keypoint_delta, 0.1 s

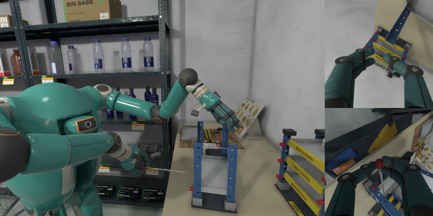R -89 400 685, 39 73 56, 25 -67 69, 7, tips 0 -12 145, 12 13 146, -12 11 146. L 235 205 601, 59 73 -34, -2 44 90, 16, tips 0 17 145, 12 -16 147, -12 -16 147. Base. Camera 539, -1 21 98, 100 3 0

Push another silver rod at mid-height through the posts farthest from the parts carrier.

R500500500502495504499504495t500515493i500484493m500491497 L518498479472522534463544537t500500500i500500500m500500500 B500500500
